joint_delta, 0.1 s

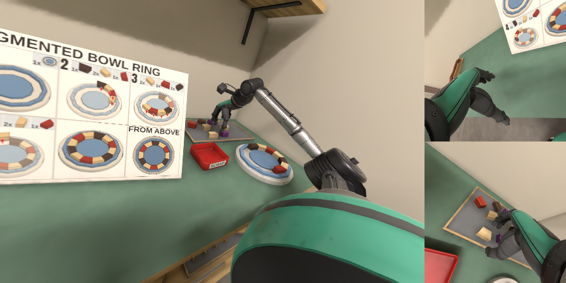R joints -41 83 81 95 74 -79 22, 500 -582 79, -1 0 -100, 90 -43 -1, 56, tips 15 11 124, 24 82 126, 7 82 126, -10 40 66, -21 39 60. L joints 95 50 -40 137 72 -115 69, 433 148 124, 1 0 -100, -100 0 -1, 96, tips 15 12 123, 21 -106 124, 4 -106 125, -13 -107 122, -28 -104 102. Torso joints 111. Base. Head -52 18. Camera 201 -74 313, 45 -75 -48, -75 -61 25

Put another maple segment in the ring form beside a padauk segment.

R491513477489495536513500t500500500i500500500r500500500l500500500 L500500500500501500501500 B500500500
